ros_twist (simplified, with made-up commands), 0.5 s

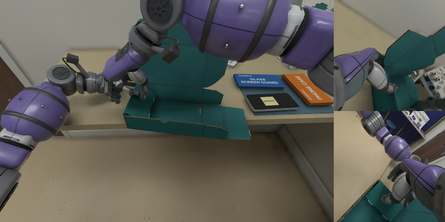R 516 93 866, 12 -5 -99, -9 99 -6, 50, tips 14 15 124, 21 80 125, 4 79 125, -12 80 122. L 606 75 821, -38 -90 -21, -92 34 20, 50, tips 16 -14 124, 21 -79 126, 4 -79 126, -12 -80 122. Base. Head 0 47. Camera 207 -1 1144, 68 0 -73, 0 -100 0

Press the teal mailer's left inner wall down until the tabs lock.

right_twist: {linear: {x: 0.003, y: 0.010, z: -0.048}, angular: {x: 0.11, y: 0.04, z: -0.41}}
right_gripper: {position: 0.043}
right_thumb: {thumb_x: 0.001, thumb_y: 0.009, thumb_z: 0.000}
right_index: {index_x: 0.000, index_y: -0.004, index_z: 0.000}
right_middle: {middle_x: 0.000, middle_y: -0.002, middle_z: 0.000}
right_ring: {ring_x: 0.000, ring_y: -0.006, ring_z: 0.000}
left_twist: {linear: {x: 0.000, y: 0.000, z: 0.000}, angular: {x: 0.00, y: 0.00, z: 0.00}}
left_gripper: {position: 0.047}
left_thumb: {thumb_x: 0.000, thumb_y: 0.000, thumb_z: 0.000}
left_index: {index_x: 0.000, index_y: 0.000, index_z: 0.000}
left_middle: {middle_x: 0.000, middle_y: 0.000, middle_z: 0.000}
left_ring: {ring_x: 0.000, ring_y: 0.002, ring_z: 0.000}
cmd_vel: {linear: {x: 0.000, y: 0.000}, angular: {z: 0.000}}
head: {pan: 0.00, tilt: 0.00}
